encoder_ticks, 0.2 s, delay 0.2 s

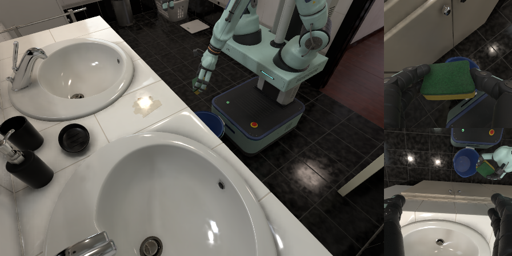R joints -13 19 -1 74 -56 112 -113, 571 -249 1010, 0 0 -100, 0 100 0, 152, tips 0 -92 177, 15 90 178, -15 90 178. L joints -55 42 -28 127 -18 3 103, 506 -39 664, 35 -18 -92, -57 -82 -6, 72, tips 0 49 177, 15 -41 178, -15 -50 178. Torso joints 278. Camera 1015 682 1353, -34 -54 -77, -83 56 -3
1897,2266,2041,2888,1414,3317,758,152,0,-92,177,15,90,178,-15,90,178,1428,2527,1734,3490,1844,2080,3219,72,0,49,177,15,-41,178,-15,-50,178,278

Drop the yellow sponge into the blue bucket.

1898,2267,2041,2887,1414,3318,757,152,0,-92,177,15,90,178,-15,90,178,1490,2671,1788,3447,1885,2035,3221,57,0,45,177,15,-42,178,-15,-45,178,278
